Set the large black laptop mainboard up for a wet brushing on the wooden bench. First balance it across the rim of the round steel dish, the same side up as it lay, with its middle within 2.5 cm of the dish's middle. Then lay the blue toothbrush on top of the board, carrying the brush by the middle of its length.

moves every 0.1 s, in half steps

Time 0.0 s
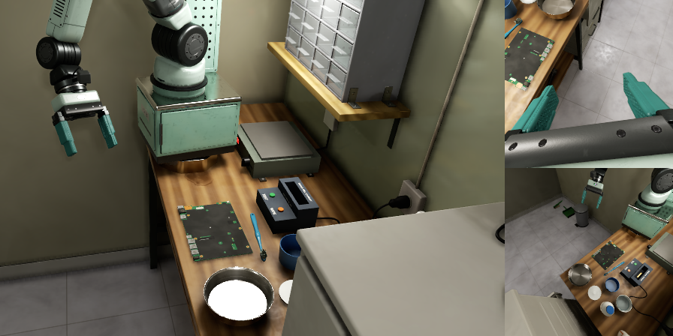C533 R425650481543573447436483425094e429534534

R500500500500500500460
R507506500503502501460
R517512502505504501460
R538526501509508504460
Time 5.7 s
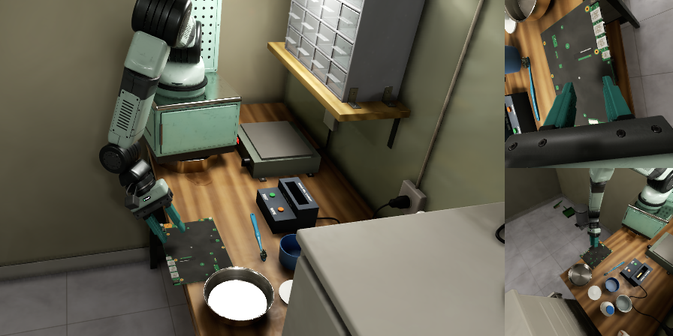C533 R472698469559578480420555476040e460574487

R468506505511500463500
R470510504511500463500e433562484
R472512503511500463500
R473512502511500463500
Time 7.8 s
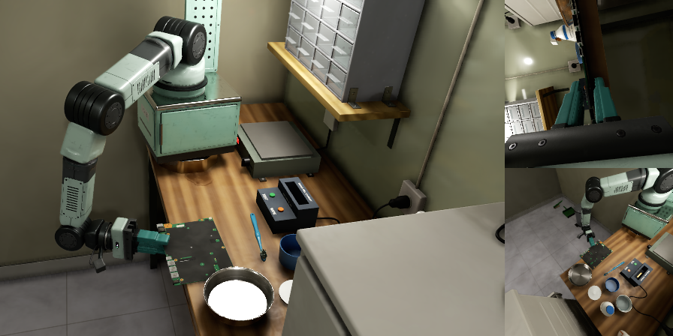C533 R470706469600500491500600501020e426627487

hold
hold
hold
hold
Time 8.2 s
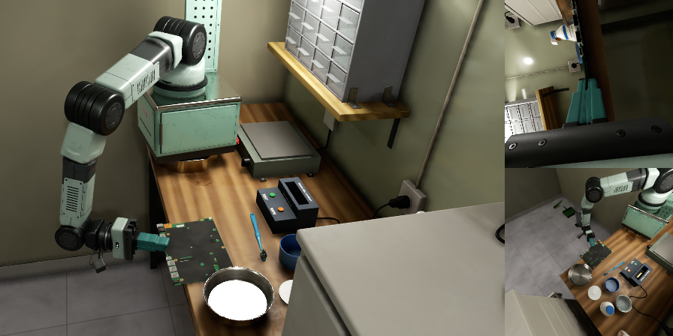C533 R470706469600500491500600500002e426627487

R500494500500500500500
R500484500
R499464503e505464492
R500448504e507450491
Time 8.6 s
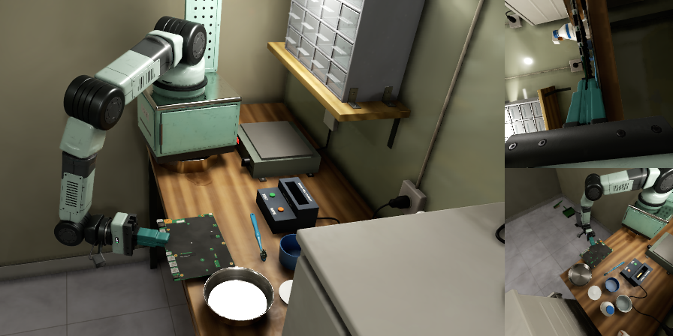C533 R470701470600501491500600500002e426623487

R502438496
R508442486
R523456463
R534476440
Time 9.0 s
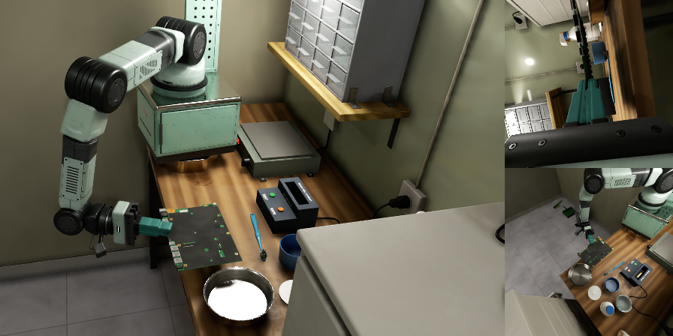C533 R473691465600501491499600500002e428612485

R547490419
R552498407
R557500404
R554502403
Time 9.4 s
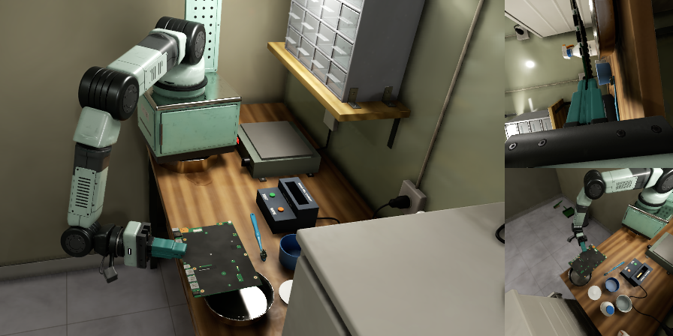C533 R484690445600501492500600500002e436615483

R551502410
R546502417e538546494
R535500438
R523500461
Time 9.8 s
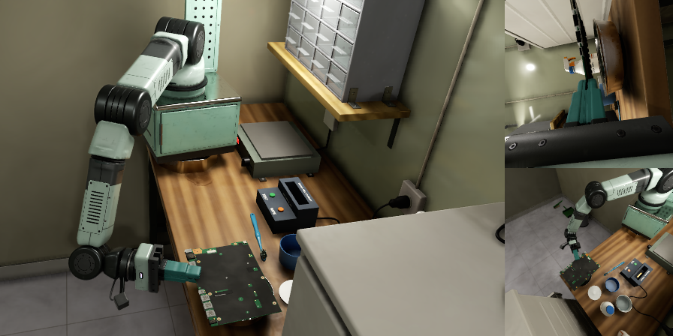C533 R493690430600501492499600500002e443623482

R509500481
hold
hold
hold
R500504500
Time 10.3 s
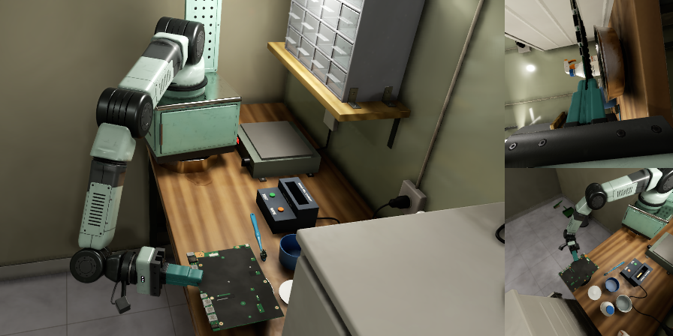C533 R493691428600501492499600500002e444625482

R500510500499500498500
R500514500
R500516500
R502514499
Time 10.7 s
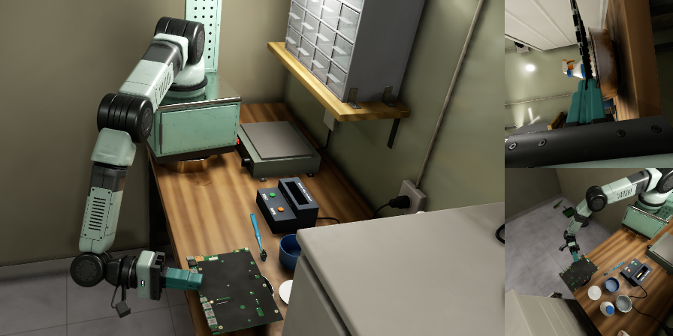C533 R493694428600500492500600500002e444628482

R502512499
R500508500
R500506500500500500530
hold
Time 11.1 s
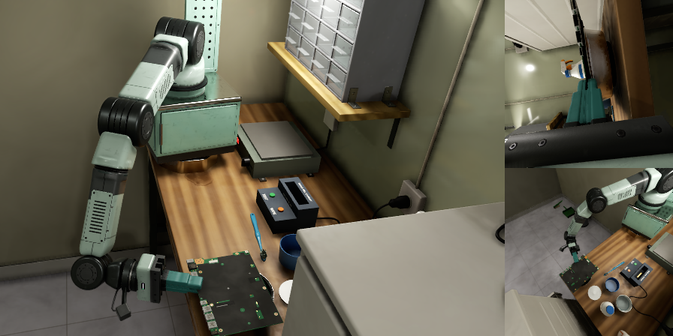C533 R493695428600500492500600500002e444631483

R500502500
hold
hold
hold
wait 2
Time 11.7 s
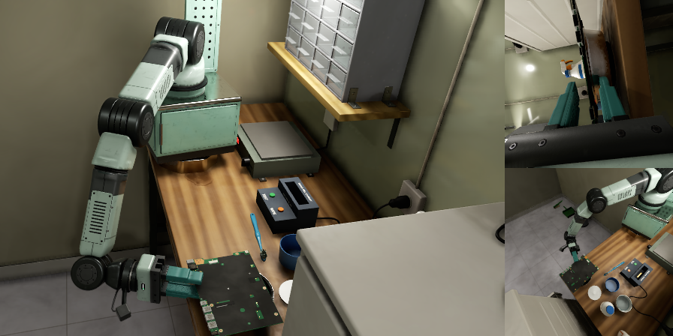C533 R493696428600500492500600500032e444631483

R491500501
R479500503
R465496504499500503500
R459488505499500505500
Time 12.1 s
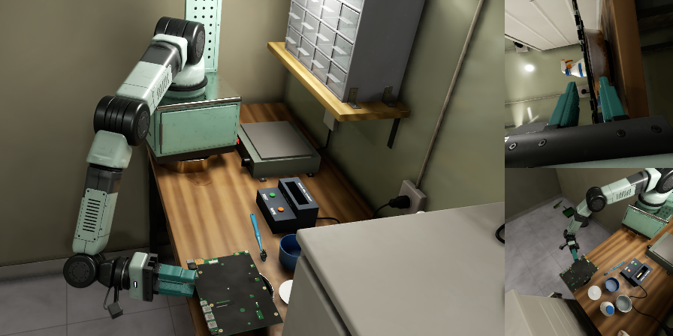C533 R488695429600502492498600500032e442631483

R466474506496502516500
R481460507494502525500
R495448508493502532500
R505448513494502536500
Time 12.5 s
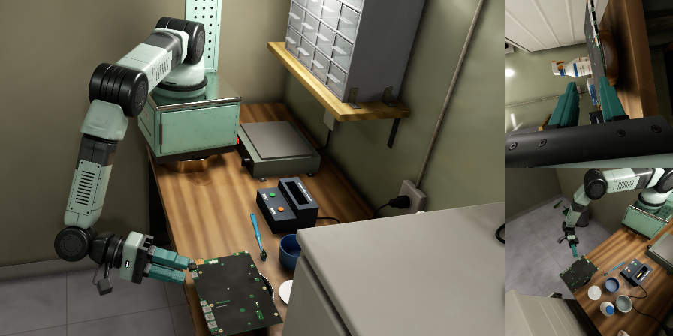C533 R485686430597519489480598496032e441612481

R516458523490502538500e550370503
R527474535490502538500
R537490548492502537500
R543498554492502537500
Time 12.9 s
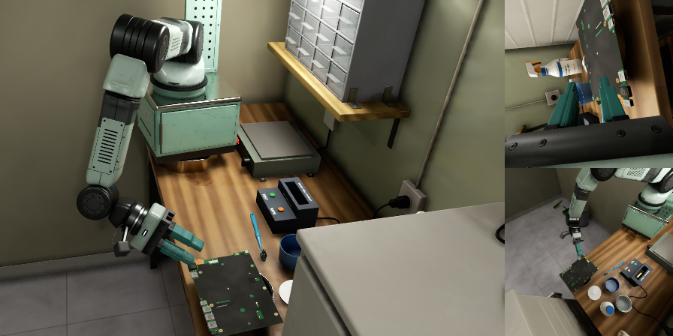C533 R491682439588544485454588490032e452586483

R545504557492502537500
R545504557493502539500
R542504556494502536500
R545502557492502537500
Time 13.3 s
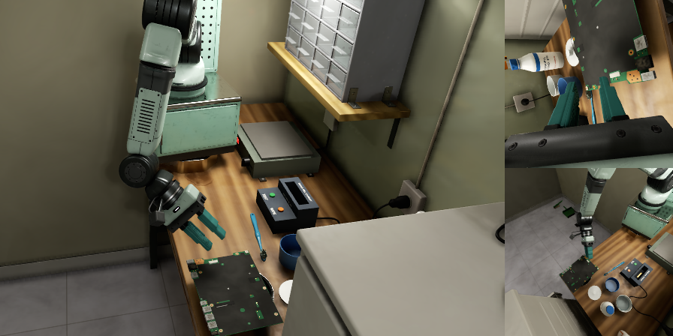C533 R500682451573566480432572486032e466570490

R543502558492502537500
R542502556494502536493
R543502558493502539500e588452555
R542502556492502537500e594460561
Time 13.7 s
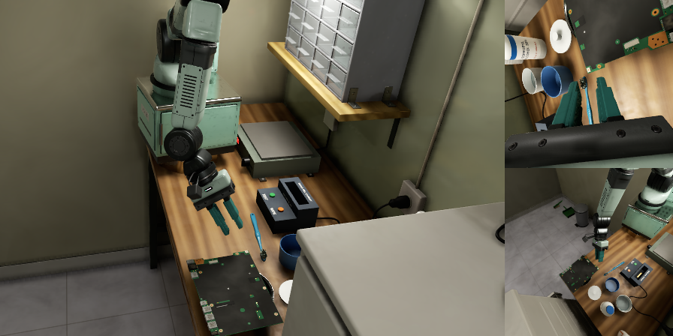C533 R510683463552582474414549484025e482558500

R545502557492502537500
R542506556492502537500
R541520555492502537500
R540534553492502537500
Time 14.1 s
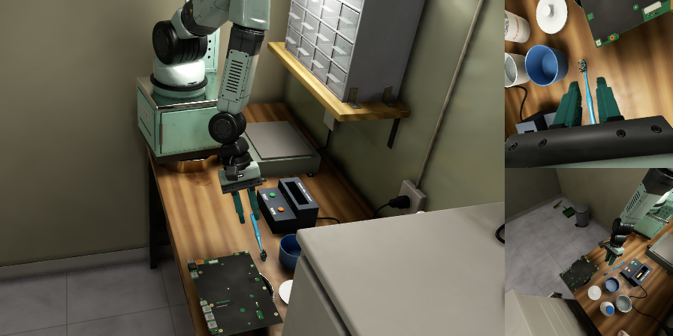C533 R518686475528591469404523483025e504554515

R537552548494504536500e645552593
R532560542493504532500e643574601
R524548530494502525500e607568588
R516532519496500516500e567550563
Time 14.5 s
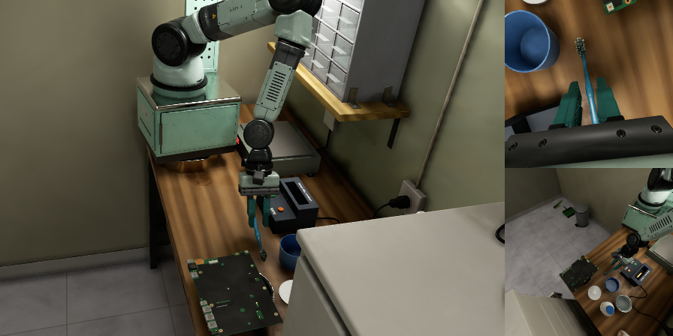C533 R524696482508593464401502484025e531566533

R510516508498500508500e532526530
Re511510510
hold
hold
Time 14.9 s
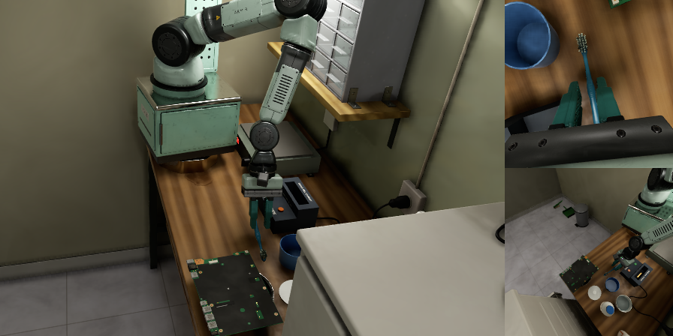C533 R525697483506593464401500484025e535569538

R500510500
R500520500
R500530500500498500500e523538507
R500534500e526544508
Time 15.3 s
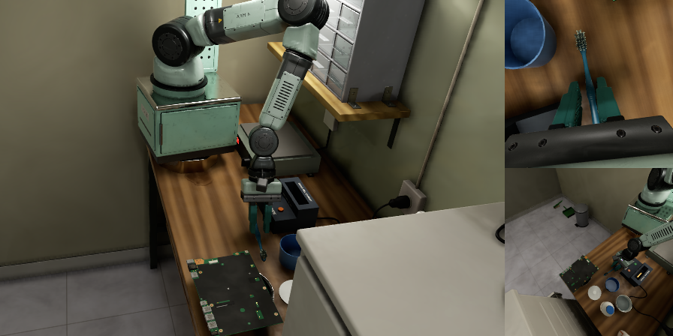C533 R525702483506593464401500483025e538574538

R500528500e518534503
R500518500e509520499
Re503508501
hold
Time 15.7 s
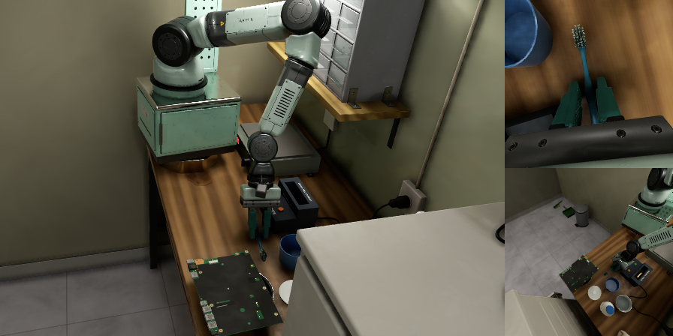C533 R525705483506593464401500483025e540579538

hold
R500500500500500500483
hold
hold
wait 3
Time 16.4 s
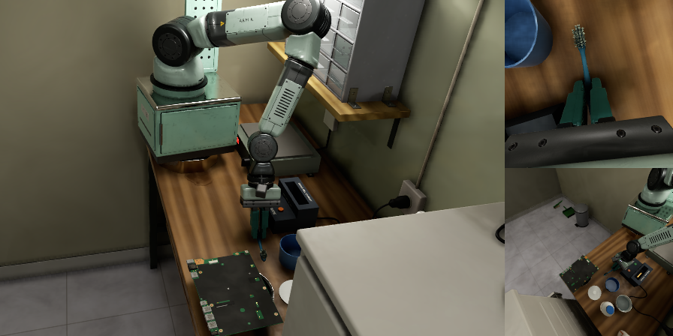C533 R525705483506593464401500483012e540579538

hold
R500500500500500500496
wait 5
R499490498
R499476498
R498454497
R499438494
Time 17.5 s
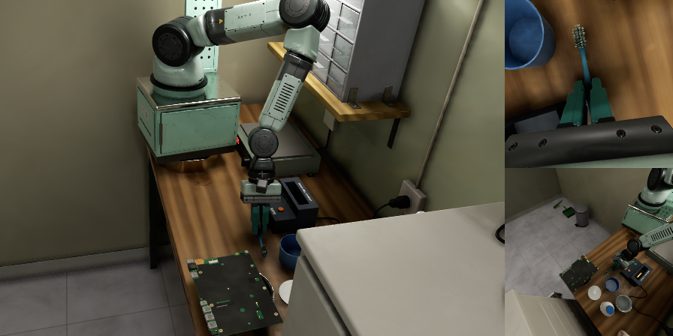C533 R525700483506593464401500483012e538574538

R495434480
R492440463500498500500
R487460438
R482478418
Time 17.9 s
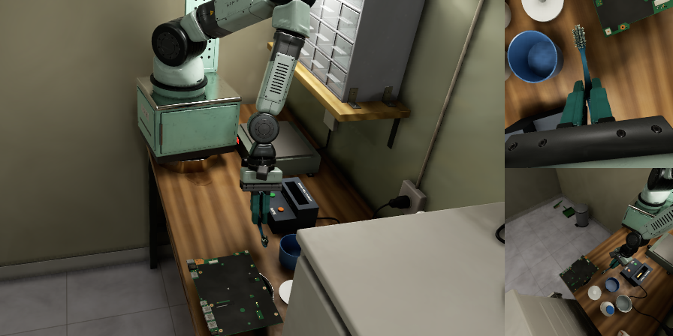C533 R523688475506593464402500482012e527561532

R477492402
R475498394500498500500
R474502390
R477502393499498498500
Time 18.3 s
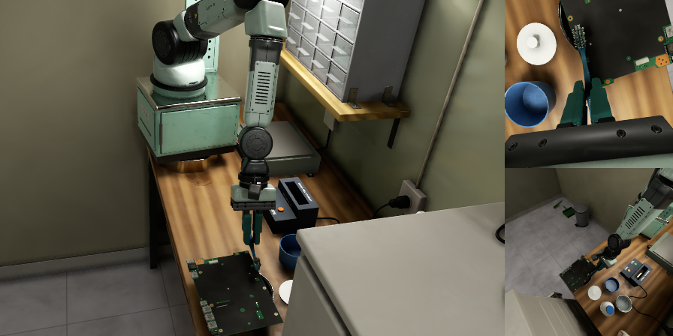C533 R518688453506593464402499481012e508560511

R476500391499498498500e363528402
R477502398e378540419
R477510409e405548437
R482516430
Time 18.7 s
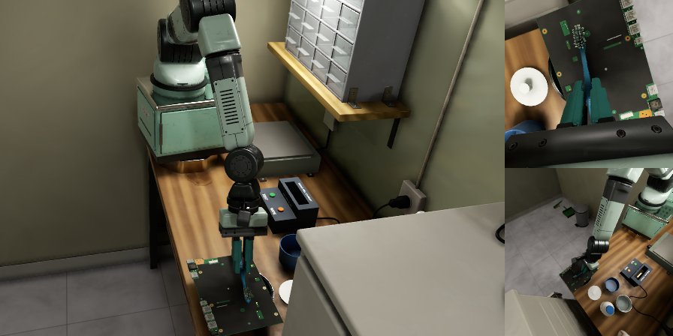C533 R513688432507593464402500481012e482568493

R489522453
R496522474
R497518488
R498512497
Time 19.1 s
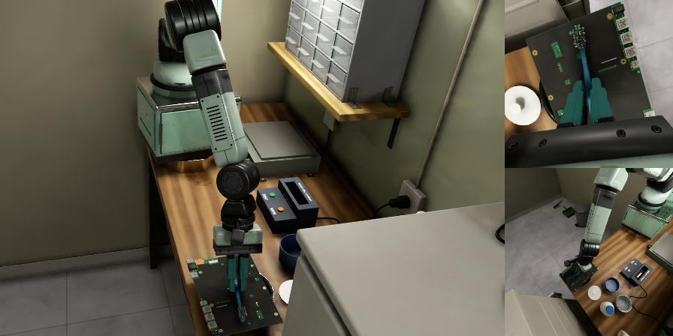C533 R512693425507593464402500480012e478575489

R500506500
R503502501500500500524
hold
R500500500
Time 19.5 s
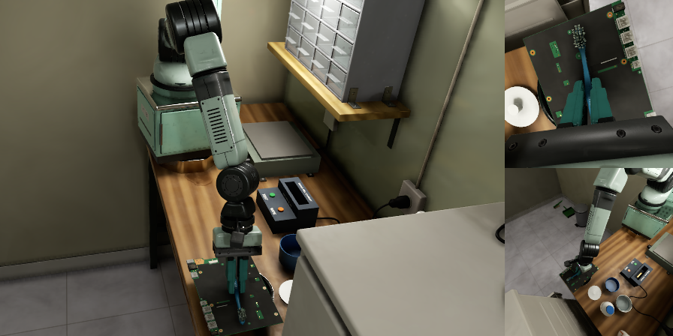C533 R512694425507593464402500480017e478576488

hold
hold
hold
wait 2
R500492500
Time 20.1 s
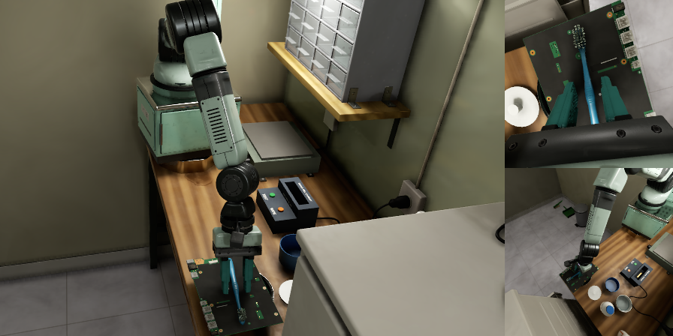C533 R511693425507593464402500480036e478576488

R499478503500500500524
R497452506
R495432512
R494416517
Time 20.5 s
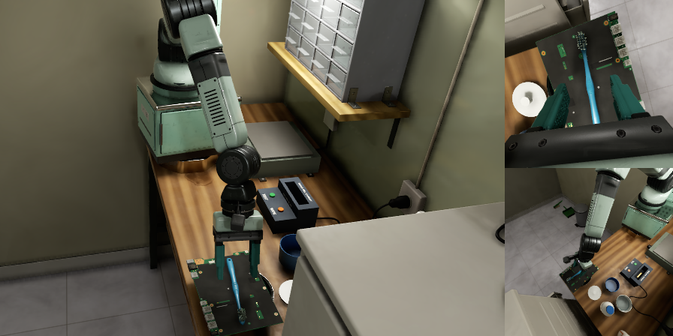C533 R511682427507593464402500480060e475569491

R493418520
R495434515
R497460511
R499480505
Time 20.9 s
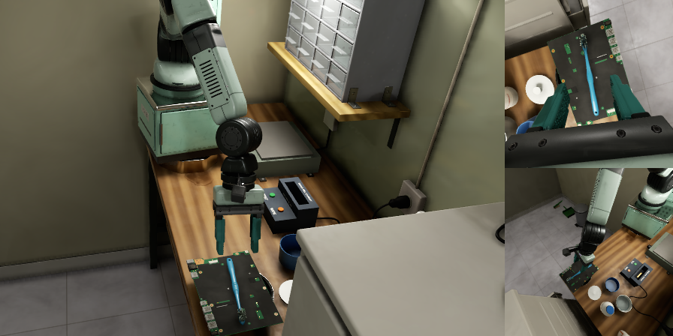C533 R510670430507593464402500480060e470559497

hold
hold
hold
hold
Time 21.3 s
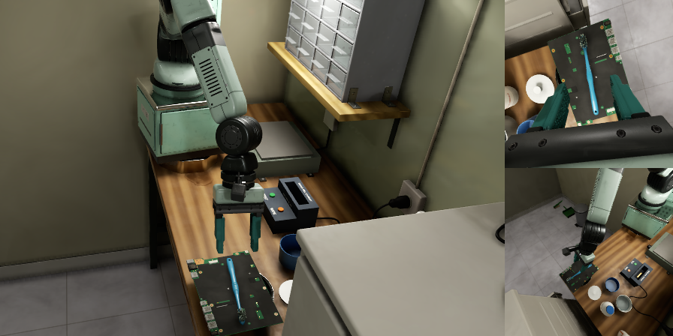C533 R510670430507593464402500480060e470558497

hold
hold
hold
hold
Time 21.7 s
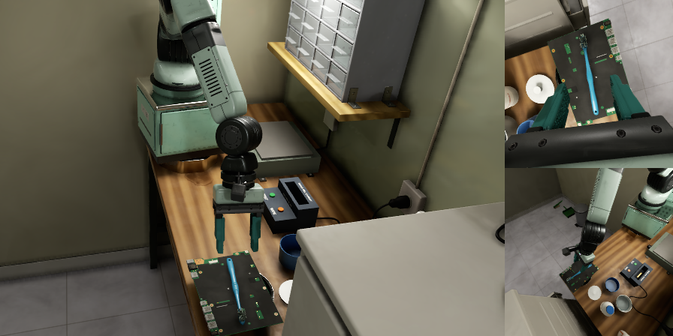C533 R510670430507593464402500480060e470558497

done
